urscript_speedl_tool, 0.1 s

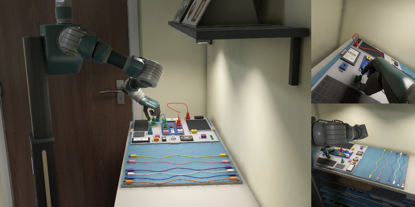R -29 533 1943, 5 98 19, 100 -5 1, 13, tips 15 27 124, 15 67 125, 7 44 74, -10 41 65, -21 39 59. Camera 593, -1 23 97, 100 3 0

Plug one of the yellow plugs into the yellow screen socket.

speedl(in_tool([0.005, 0.002, -0.029, 0.00, 0.00, 0.00]), a=5)
rq_move(219)
set_thumb([0.000, 0.000, 0.000])
set_index([0.000, 0.000, 0.000])
set_middle([0.000, 0.000, 0.000])
set_ring([0.000, 0.000, 0.000])
set_little([0.000, 0.000, 0.000])
